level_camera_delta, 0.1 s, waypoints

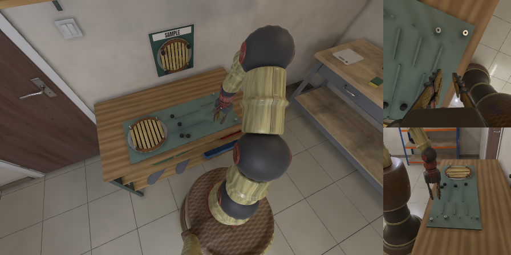R 179 842 555, -1 100 1, 73 2 -69, 29. Camera 938, 0 86 51, 100 0 0

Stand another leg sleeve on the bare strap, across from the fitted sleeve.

R553501518500500499500
